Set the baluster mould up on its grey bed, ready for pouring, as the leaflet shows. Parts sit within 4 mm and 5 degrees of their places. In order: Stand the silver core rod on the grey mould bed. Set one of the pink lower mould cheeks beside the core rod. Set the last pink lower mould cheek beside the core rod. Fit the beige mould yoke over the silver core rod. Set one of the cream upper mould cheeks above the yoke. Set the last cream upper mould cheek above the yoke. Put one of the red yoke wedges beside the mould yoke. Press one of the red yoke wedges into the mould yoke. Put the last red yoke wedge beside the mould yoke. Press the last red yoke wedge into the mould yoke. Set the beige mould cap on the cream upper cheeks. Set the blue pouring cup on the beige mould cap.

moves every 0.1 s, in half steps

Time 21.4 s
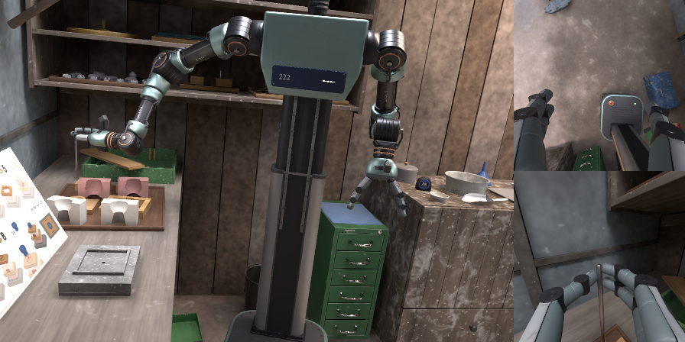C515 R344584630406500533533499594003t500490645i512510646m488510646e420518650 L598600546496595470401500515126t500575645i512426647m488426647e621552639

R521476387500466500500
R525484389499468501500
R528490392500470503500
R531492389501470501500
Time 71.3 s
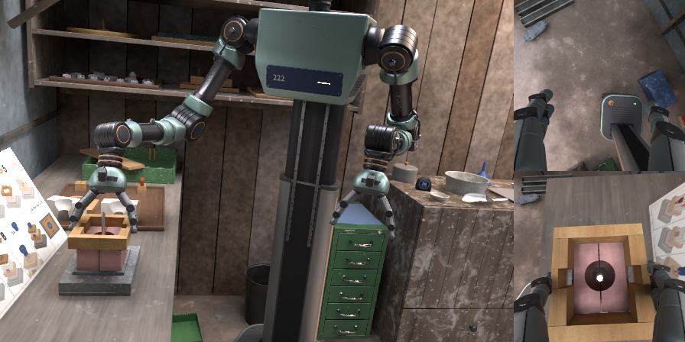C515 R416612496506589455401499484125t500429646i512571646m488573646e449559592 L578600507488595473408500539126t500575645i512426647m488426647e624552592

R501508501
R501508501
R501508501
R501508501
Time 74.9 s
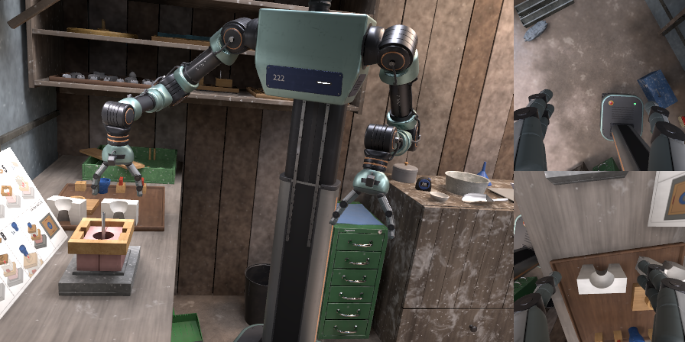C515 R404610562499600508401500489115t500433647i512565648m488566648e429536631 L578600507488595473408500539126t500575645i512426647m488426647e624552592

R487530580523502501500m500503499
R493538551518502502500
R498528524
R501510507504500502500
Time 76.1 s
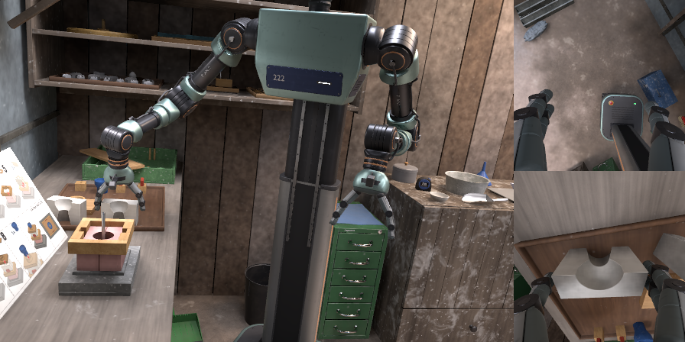C515 R402628574498597523400501490121t500430646i512569647m488569647e438546628 L578600507488595473408500539126t500575645i512426647m488426647e624552592

hold
R501498501
Rt500504500i500496500m500496500
Rt500505500m500495500
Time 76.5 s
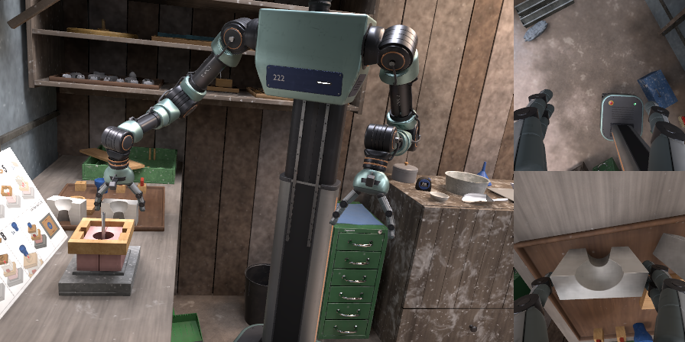C515 R402628574498598522400500490117t500432646i512567647m488567647e438546628 L578600507488595473408500539126t500575645i512426647m488426647e624552592

Ri500496500m500495500
Rt500503500i500496500m500496500
Rt500502500i500496500m500496500
Rt500502500i500496500m500495500
Rt500503500i500496500m500501500
Rt500503501i500498501m500497501
Rt500514503i500490502m500489502
Rt500525502i500481502m500479502
Rt500529501i500477501m500477501
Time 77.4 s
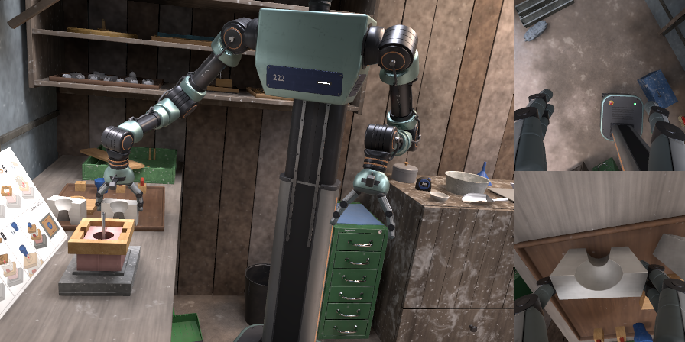C515 R402628574498598522400500490104t500439646i512561647m488560647e438546628 L578600507488595473408500539126t500575645i512426647m488426647e624552592

Ri500476501m500476501
Rt500528500
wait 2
R500466500500498500500
R499434499500492500500
R492410491500480500500
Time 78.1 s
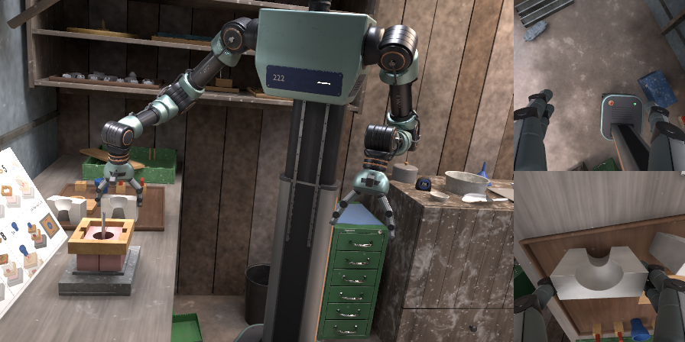C515 R402622574497598522401500488104t500439646i512560647m488560647e435542631 L578600507488595473408500539126t500575645i512426647m488426647e624552592

R486406483500468500500
R471416467500462500500
R458434449500460500500
R447452432500460500500
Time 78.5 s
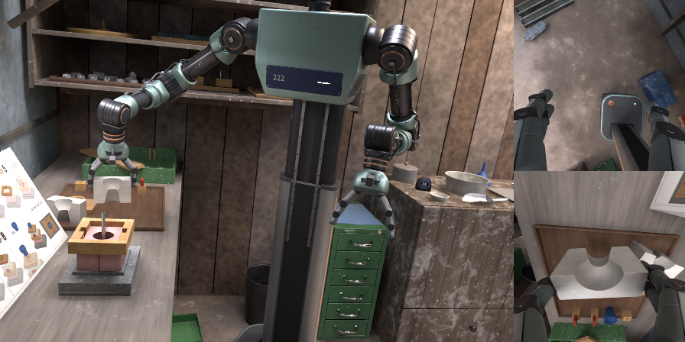C515 R396606568492598520407500464104t500439646i512560647m488560647e427534629 L578600507488595472408500539126t500575645i512426647m488426647e624552592

R447470423500460500500
R453482421500462500500
R456486415500460500500
R463490411500460500500
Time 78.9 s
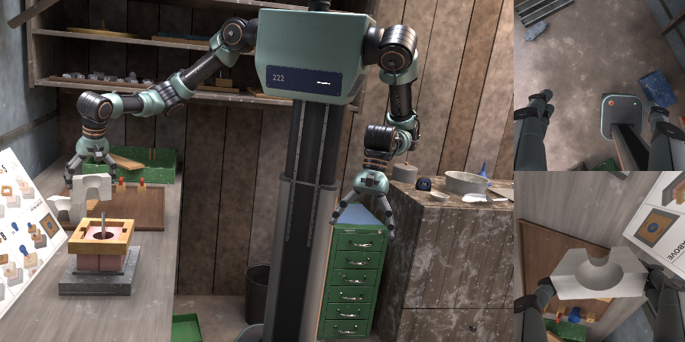C515 R385602552488598517420500440104t500439646i512560647m488560647e430544612 L578600507489595473408500539126t500575645i512426647m488426647e624552592

R469490408499460501500
R478488409500460503500
R486486406500460503500
R499484405499460501500
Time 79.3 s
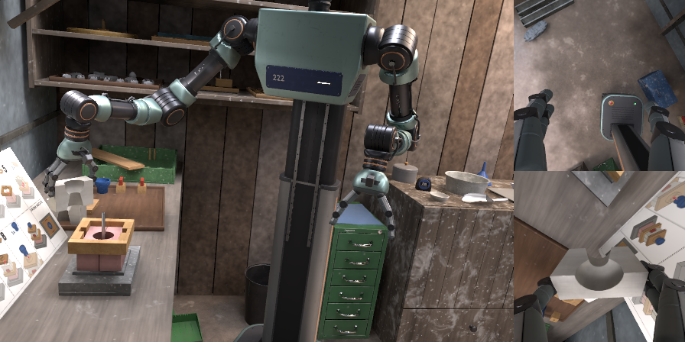C515 R379601532483598513440501420104t500439646i512560647m488560647e433548591 L578600507489595473408500539126t500575645i512426647m488426647e624552592

R507480405499460501500
R520474407499460501500
R531472410499460501500
R544470418499460501500
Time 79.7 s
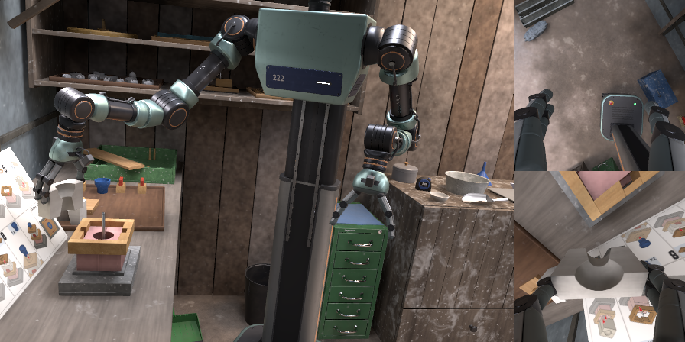C515 R382597513480598507465500406104t500439646i512560647m488560647e438547575 L578600507489595473408500539126t500575645i512426647m488426647e624552592

R553470425500462500500
R563472433500462500500
R573476443499462501500
R584490455499460501500
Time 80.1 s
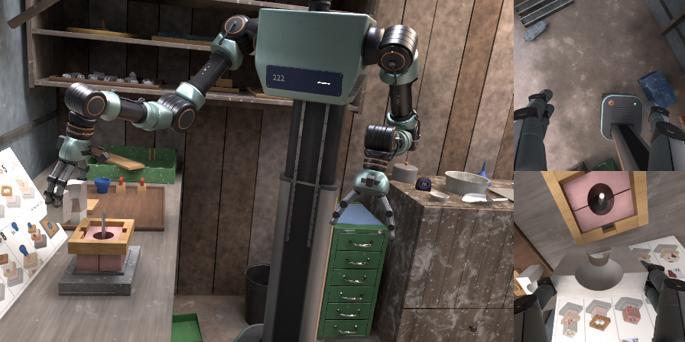C515 R394592498479598502492500400104t500439646i512560647m488560647e446548566 L578600507489595473408500539126t500575645i512426647m488426647e624552592

R586502469500462500500
R576516484501468499500
R555522498500478500500
R532516502
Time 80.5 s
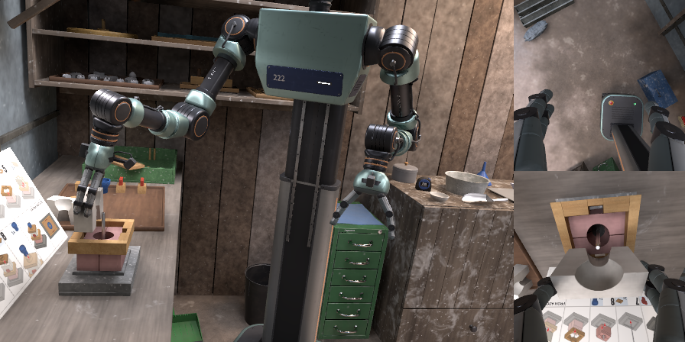C515 R409595494479598497514500401104t500439646i512560647m488560647e456553566 L578600507488595473408500539126t500575645i512426647m488426647e624552592

R514506503499496499500
hold
hold
hold
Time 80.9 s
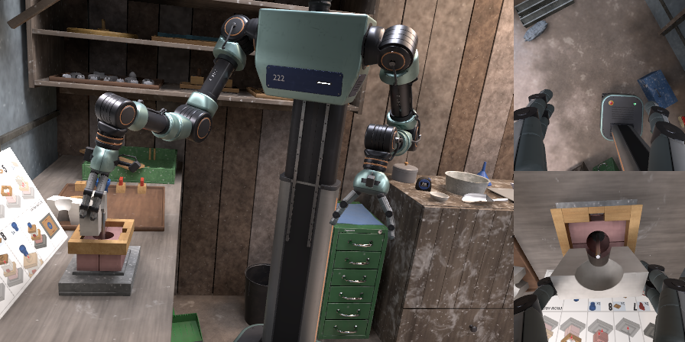C515 R411597494480598496516499401104t500439646i512560647m488560647e457554567 L578600507488595473408500539126t500575645i512426647m488426647e624552592

hold
R503496503
R507500504498500504500
R507502504
R507504504
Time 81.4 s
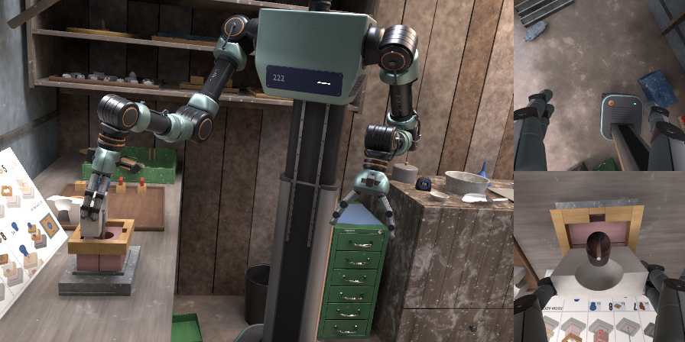C515 R411597494478597496516499401104t500439646i512560647m488560647e458555568 L578600507488595473408500539126t500575645i512426647m488426647e624552592

R503504503
R503508503
R501506501
R501506501
